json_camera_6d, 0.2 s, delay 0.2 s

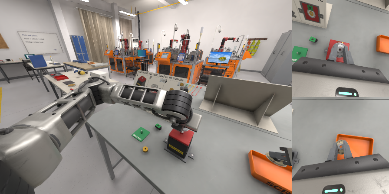R 468 208 341, 19 37 91, 96 14 -25, 18. L 158 111 405, 40 44 81, 79 29 -54, 19. Base. Camera 1297, 0 -89 -47
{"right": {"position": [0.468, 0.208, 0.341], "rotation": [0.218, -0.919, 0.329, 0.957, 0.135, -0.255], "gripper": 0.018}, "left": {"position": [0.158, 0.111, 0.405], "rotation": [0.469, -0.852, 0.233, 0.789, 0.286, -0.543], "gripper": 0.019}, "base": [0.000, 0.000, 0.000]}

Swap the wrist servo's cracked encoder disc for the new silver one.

{"right": {"position": [0.515, 0.231, 0.335], "rotation": [0.259, -0.913, 0.316, 0.938, 0.159, -0.307], "gripper": 0.000}, "left": {"position": [0.158, 0.111, 0.405], "rotation": [0.469, -0.852, 0.233, 0.789, 0.286, -0.544], "gripper": 0.000}, "base": [0.000, 0.000, 0.000]}
